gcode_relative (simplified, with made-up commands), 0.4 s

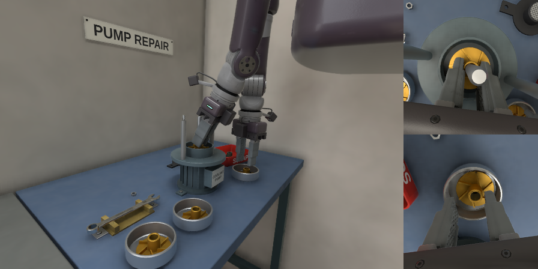R 306 -131 58, 1 0 -100, -96 26 -1, 36. L 380 9 134, 45 6 -89, 12 -99 -1, 20. Base. Camera 56 447 276, 58 -79 -23, -80 -60 3

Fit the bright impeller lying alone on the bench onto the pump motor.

T2 G91 G1 X0.1 Y-0.3 Z-7.4 A0.0 B0.0 C0.0 S7.7
